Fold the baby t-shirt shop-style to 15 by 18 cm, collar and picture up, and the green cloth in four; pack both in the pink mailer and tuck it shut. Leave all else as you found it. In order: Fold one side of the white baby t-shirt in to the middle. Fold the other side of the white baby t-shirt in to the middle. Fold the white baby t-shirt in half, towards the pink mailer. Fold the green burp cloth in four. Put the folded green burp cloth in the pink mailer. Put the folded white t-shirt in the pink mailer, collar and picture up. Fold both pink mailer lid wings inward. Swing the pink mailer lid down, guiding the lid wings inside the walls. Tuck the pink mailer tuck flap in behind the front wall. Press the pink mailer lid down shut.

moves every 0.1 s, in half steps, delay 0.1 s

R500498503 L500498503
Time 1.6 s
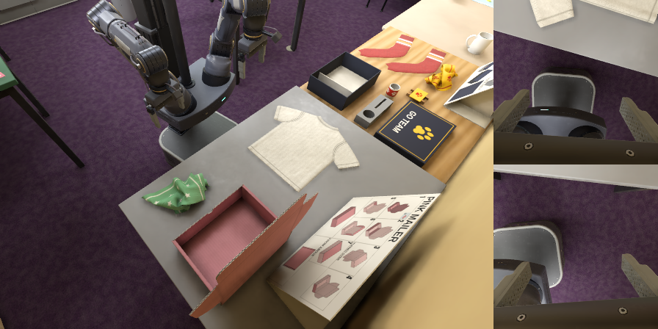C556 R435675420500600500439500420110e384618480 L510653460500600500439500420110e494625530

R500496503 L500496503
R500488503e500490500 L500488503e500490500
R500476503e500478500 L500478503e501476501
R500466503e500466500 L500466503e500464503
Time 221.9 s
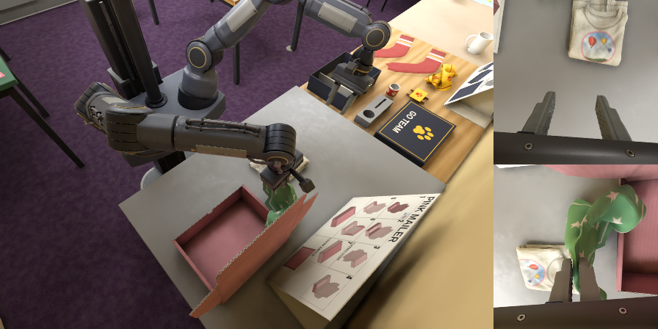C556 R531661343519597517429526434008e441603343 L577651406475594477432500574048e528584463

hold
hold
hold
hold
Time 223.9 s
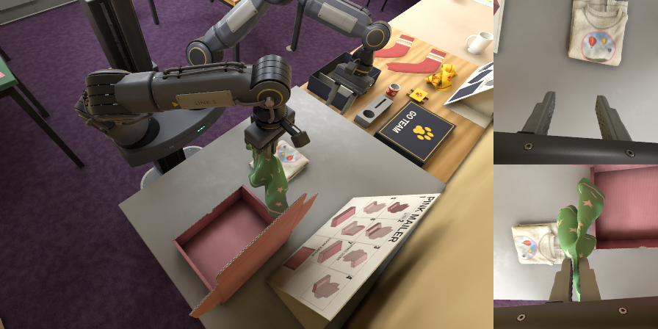C556 R516630346508599506427510433008e435588352 L577651406475594477432500574048e528584463

R428472491497500506500
R429472492494500506500 L497498500
R438478492494500506500
R445480494496500504500
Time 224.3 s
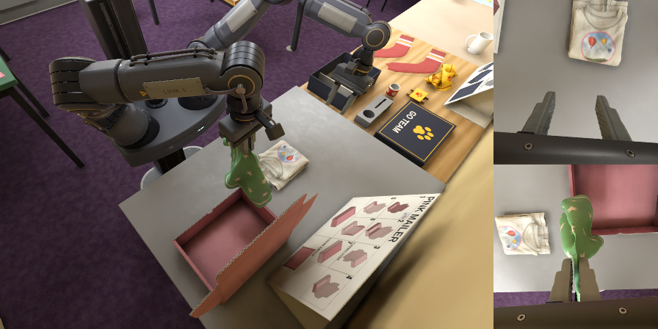C556 R502624344504600503427505432008e423581351 L577651406475594477432500574048e528584463

R460486495497500506500
R472490498496500504500
R484496499
hold
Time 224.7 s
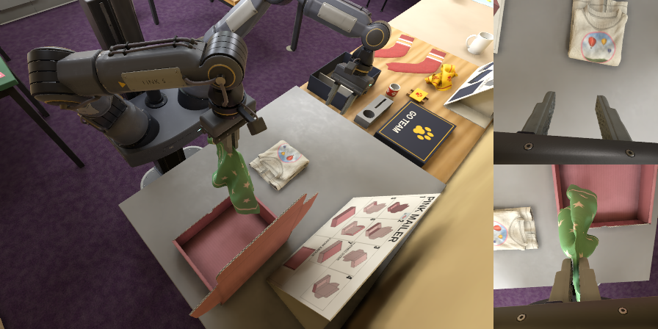C556 R494621343501600500427501432008e417578352 L577651406475594477432500574048e528584463

hold
hold
hold
hold
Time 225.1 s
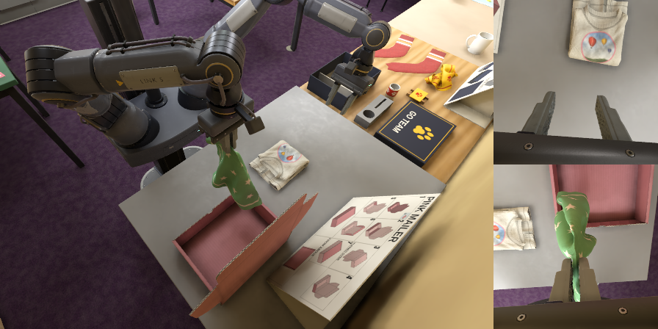C556 R493621343500600500426500432008e416577352 L577651406475594477432500574048e528584463

hold
hold
B496499500
B485494500
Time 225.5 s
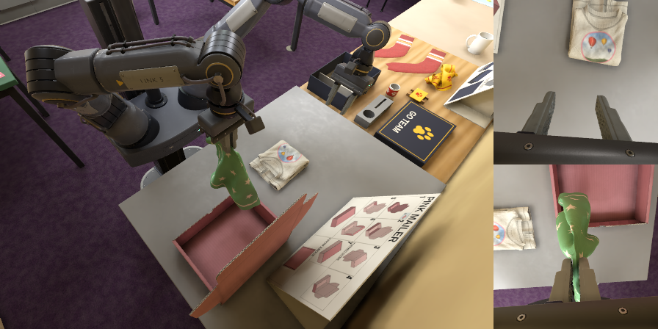C556 R493621343500600500426500432008e416577352 L577651406475594477432500574048e528584463

B469489501
B457484501
B452483501
B456484501
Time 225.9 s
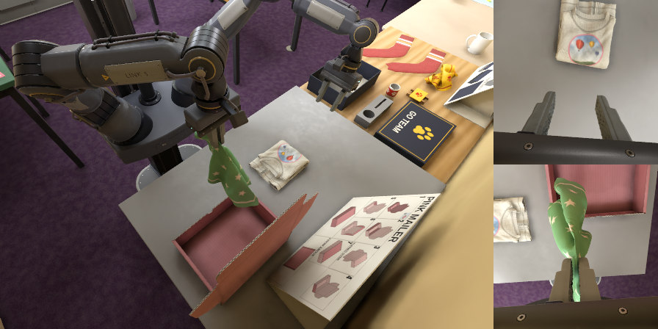C556 R483621348500600500427500432008e406577357 L567651412475594477432500574048e517584469

B467488501
B484494501
hold
hold
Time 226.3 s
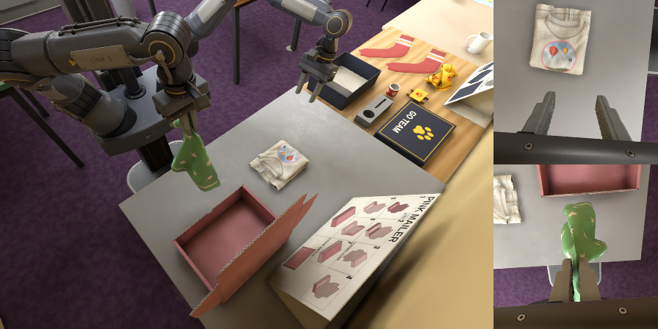C556 R469621356501600500427500432008e393577364 L553651419476594477432500573048e504584476

hold
hold
hold
hold
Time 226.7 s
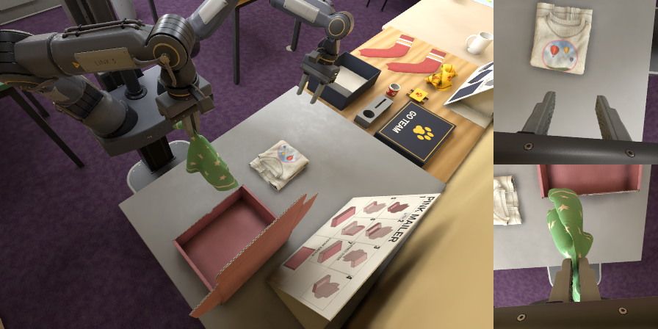C556 R471621355500600500427500432008e394577364 L555651419475594477432500573048e504584476

hold
hold
hold
hold
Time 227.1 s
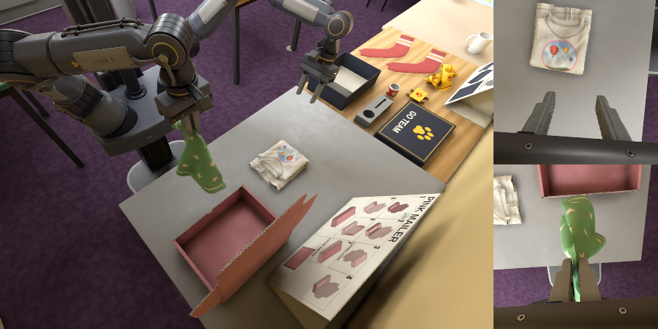C556 R471621355500600500427500432008e393577364 L554651419475594477432500573048e504584476

hold
hold
hold
hold
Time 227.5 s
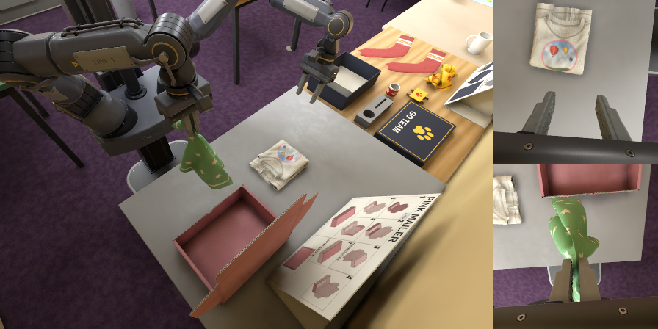C556 R470621355500600500427500432008e393577364 L554651419475594477432500573048e504584476

hold
hold
hold
hold
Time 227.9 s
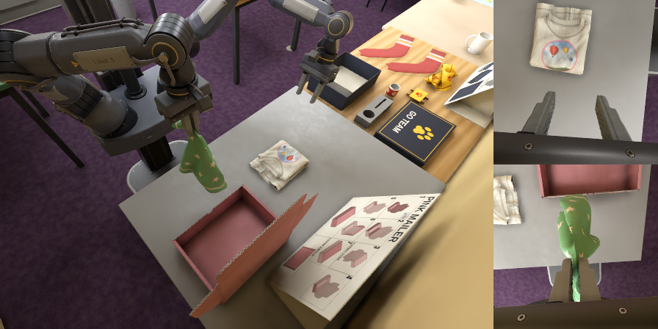C556 R470621355500600500427500432008e393577364 L554651419475594477432500573048e504584476

hold
hold
hold
hold
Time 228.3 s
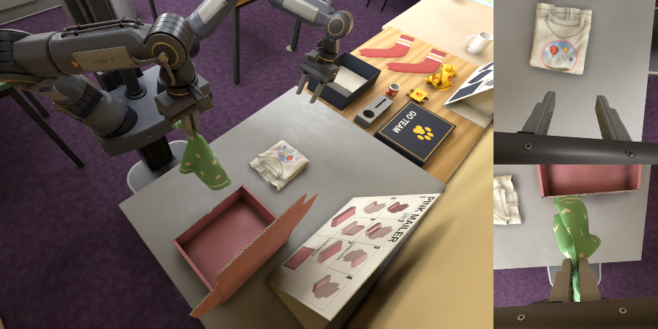C556 R471621355500600500427500432008e393577364 L554651419475594477432500573048e504584476

hold
hold
hold
hold
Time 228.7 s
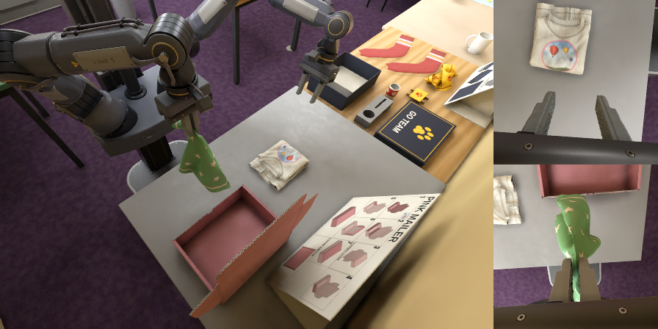C556 R471621355500600500427500432008e393577364 L554651419475594477432500573048e504584476

hold
hold
hold
hold
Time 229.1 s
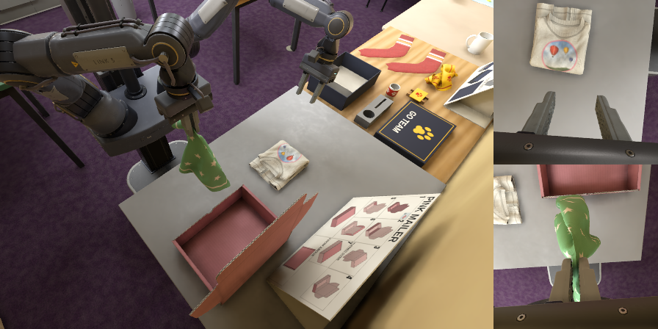C556 R471621355500600500427500432008e393577364 L554651419475594477432500573048e504584476

hold
hold
hold
hold
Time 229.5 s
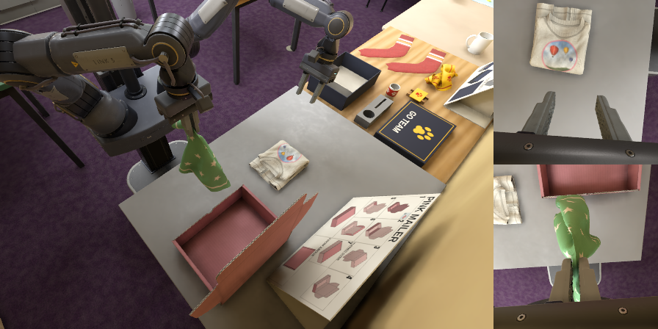C556 R471621355500600500427500432008e393577364 L554651419475594477432500573048e504584476

hold
hold
hold
hold
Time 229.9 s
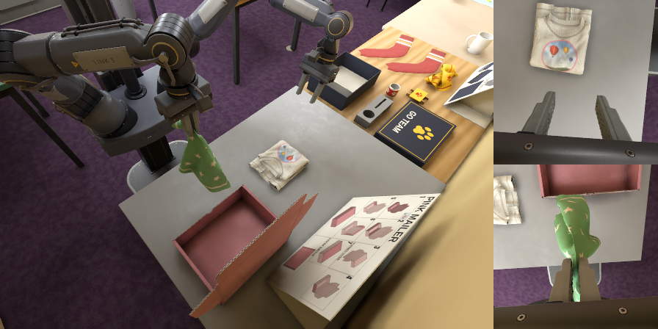C556 R471621355500600500427500432008e393577364 L554651419475594477432500573048e504584476

hold
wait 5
R490506502 L493498499499500501500
R482516504 L489498494
R469530506 L480498489499500501500
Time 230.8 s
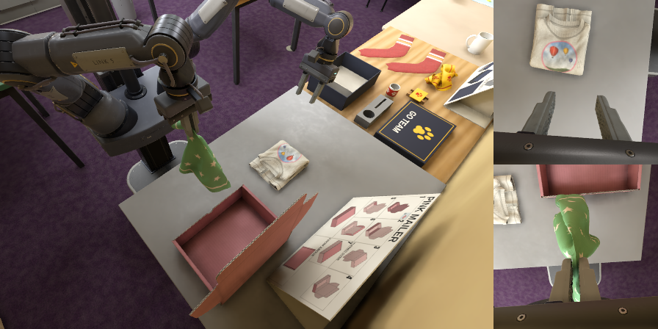C556 R470622356500600500427500432008e393577364 L554651419474594477432500573048e504584476

R459542508 L471500483497500503497
R451552508500502500500 L464500479
R449556509 L459500477497500503500
R451556511 L454500472497500503500
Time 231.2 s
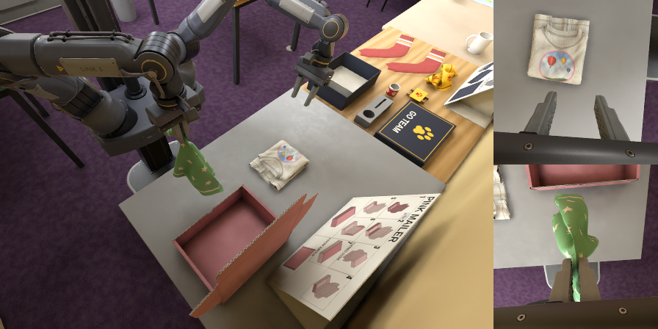C556 R463630357500600500427500432008e384575363 L549652416473593475432500573045e503583476

R453552511 L453504471497500503500
R459546510 L451502470
R465542510 L449502470497502503496
R468538510 L449502470
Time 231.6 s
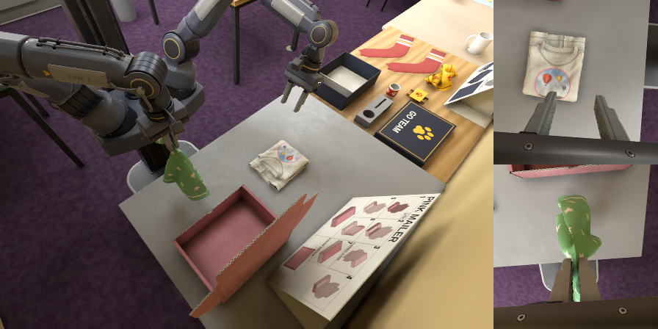C556 R453642359500600500426500432008e376573365 L539652409471592474432500573041e500580476

R468536510 L450504471497500503500
R468536510 L454504472496500501500
R469538512e483502497 L457504475497500503500
R470536510 L460504475497500503500
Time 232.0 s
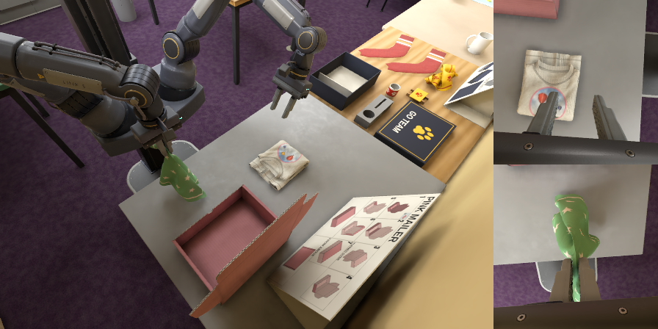C556 R447650361500600500426500433008e371572366 L529653403470591472433500574041e498578476

R472536509 L461506476496500504497
R472536512 L459508477494500506500
R473536513 L459510477496500504500
R472536515 L459514477496500504500
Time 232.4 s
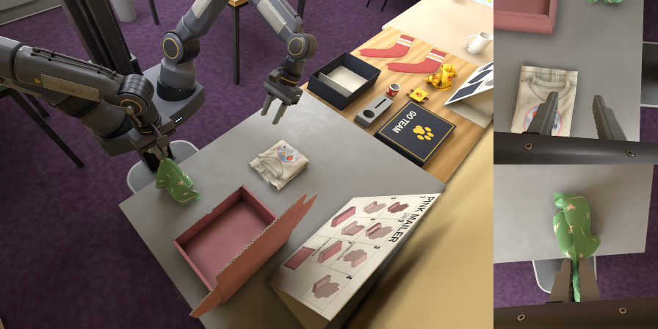C556 R441658363500600500426500432008e368572366 L522655397467589470432500574041e497577475

R470540513 L457514475496500504500
R471542516 L457514475496500504500
R469544517 L457514475496500504500
R469544517 L461516476496500504500
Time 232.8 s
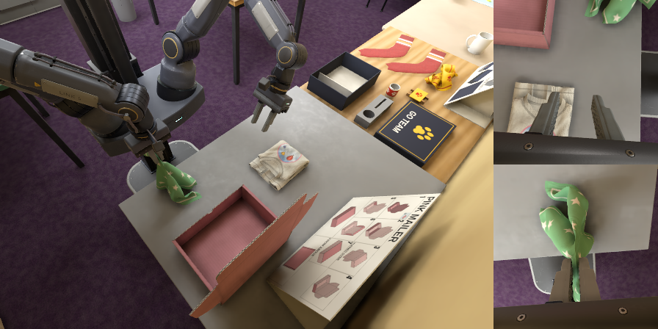C556 R436667366500600500426500432008e366571367 L513658392464587467433500574038e497577474

R469544517 L464514479496500504497
R472544517 L466514481496500504500
R475540514 L470512482496500504500
R478536514 L473512485496500504500
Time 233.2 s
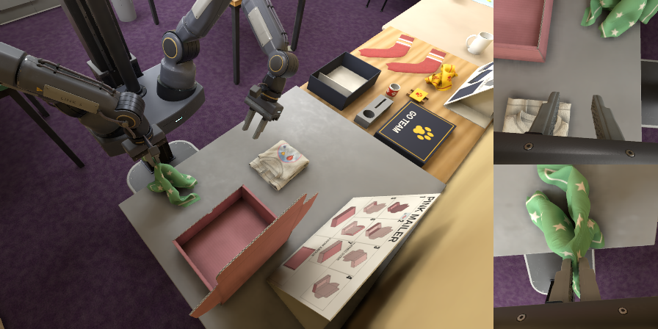C556 R430676369500600500426500432008e366571366 L506662387461585465433500574038e497578472

R480530512 L477508489496500504500
R485520510 L484504493494500506500
R489512506 L490502496
L496502499497500503500
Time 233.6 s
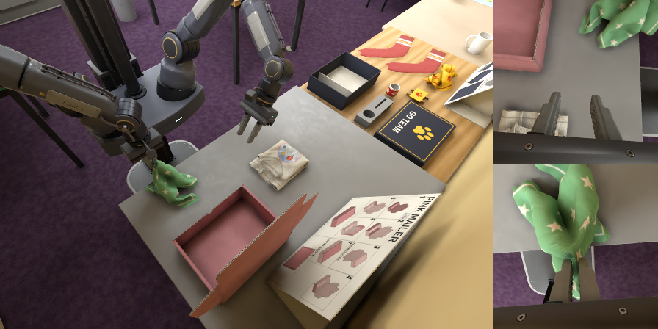C556 R426682371500600500426500432008e367572365 L502664385458583462433500574035e498579471

hold
R499500501
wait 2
R499498501
R500498503
L500498503
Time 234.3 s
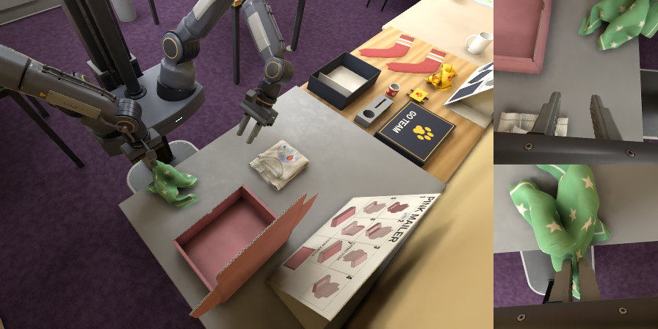C556 R426682371500600500426500432008e367572365 L502664385458582462433500574035e499580471

hold
hold
hold
hold
R506502506
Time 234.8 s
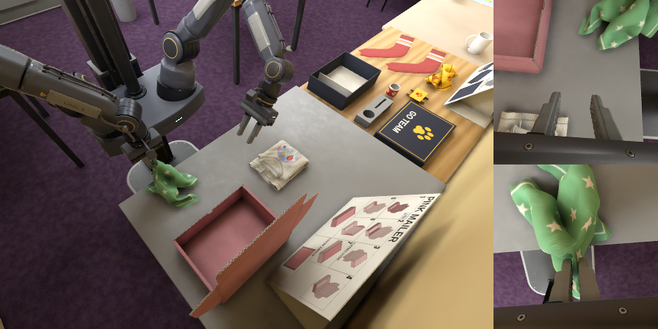C556 R426682371500600500426500432008e367572365 L502664385458582462433500574035e499580471

R516506513
R524510521
R530512526e541516478
R533514529
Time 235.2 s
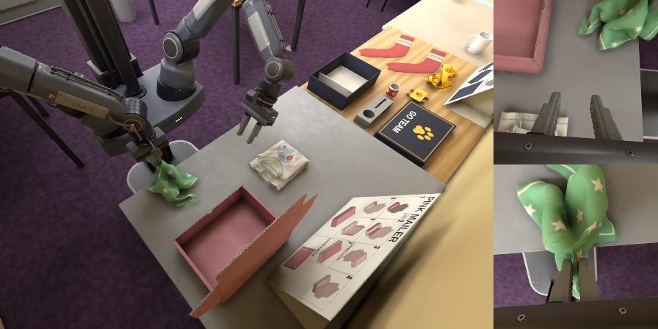C556 R430684374500600500426500432008e371573364 L502664385458582462433500574035e499580471

R531518528
R529520525500500500500
R526522522
R523524519
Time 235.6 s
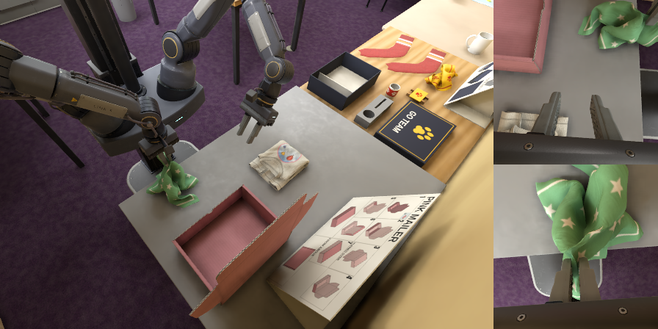C556 R437688379500600500426500432008e381577360 L502664385458582462433500574035e499579471

R520526520
R514522514
R510516510500500500506
R506506506
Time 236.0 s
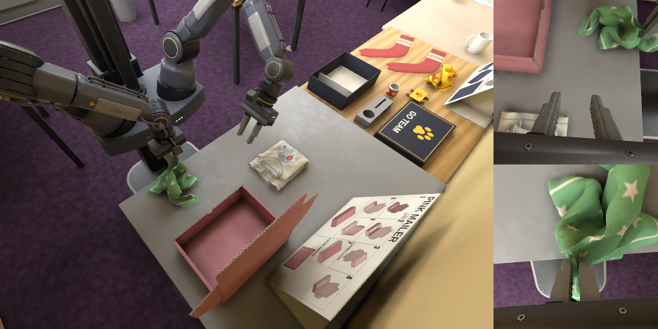C556 R441693383500600500426500432008e389580359 L502664385458582462433500574035e499579471

R500502503500500500513
hold
hold
R500498500
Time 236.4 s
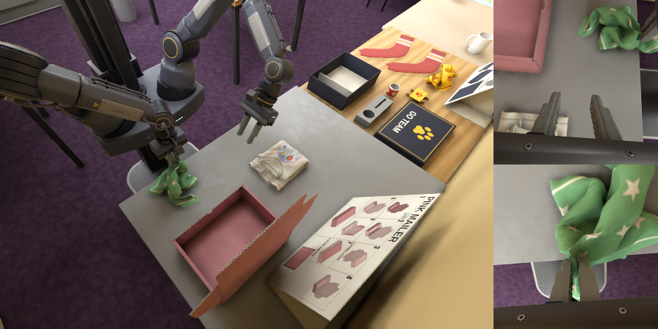C556 R441694383499600500426499432010e391580359 L502664385458582462433500574035e499579471

hold
R499498501
R499498501500500500504
hold
